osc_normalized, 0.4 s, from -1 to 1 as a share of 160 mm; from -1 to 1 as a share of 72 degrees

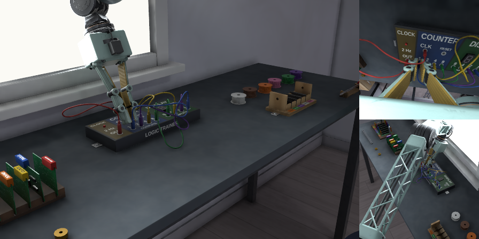R 693 -666 71, 2 46 -89, -100 0 -2, 9. Camera 1311 154 466, -66 -65 -37, -70 71 -1

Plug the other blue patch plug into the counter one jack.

[0.000, -0.001, 0.000, 0.000, 0.000, 0.000, 0.72]
